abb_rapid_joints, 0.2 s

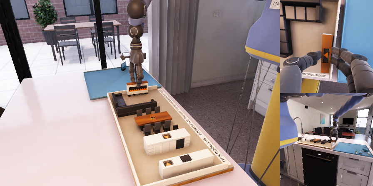R joints 106 44 -124 109 -61 4 -118, 730 -273 86, 3 7 -100, 0 -100 -7, 19, tips 0 -22 176, 15 20 178, -15 19 178. Torso joints 846. Base. Camera 992 678 515, -25 -86 -45, -96 29 -3
MoveAbsJ [105.8,44.2,-124.2,108.5,-60.7,3.8,-118.1], vmax, fine, tool0;
g_MoveTo 19.4;
Set_thumb [0.0,-22.4,176.2];
Set_index [15.2,19.7,177.8];
Set_middle [-15.2,19.4,178.3];
Set_torso [845.8];
Set_base [0.0,0.0,0.0];

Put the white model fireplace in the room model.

MoveAbsJ [105.5,45.1,-124.1,108.7,-59.8,3.6,-118.7], vmax, fine, tool0;
g_MoveTo 4.8;
Set_thumb [0.0,-5.6,169.7];
Set_index [15.2,7.0,173.0];
Set_middle [-15.2,5.9,173.7];
